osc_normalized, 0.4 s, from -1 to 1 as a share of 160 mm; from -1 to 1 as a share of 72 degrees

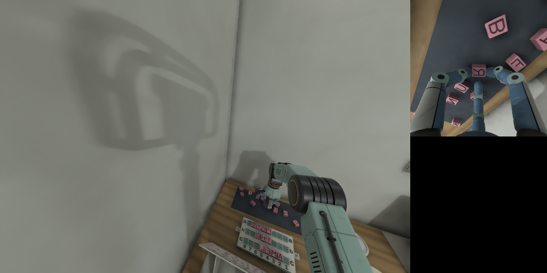R 595 -212 22, 0 0 -100, 90 -44 0, 27, tips 0 -22 146, 19 12 147, -17 10 145. Base. Camera 65 203 742, 90 -7 -44, -7 -100 0

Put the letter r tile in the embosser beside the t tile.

[0.001, 0.000, 0.091, 0.000, 0.000, 0.000, 0.83, 0.000, 0.000, 0.000, 0.000, 0.000, 0.000, 0.000, 0.000, 0.000, 0.000, 0.000, 0.000]
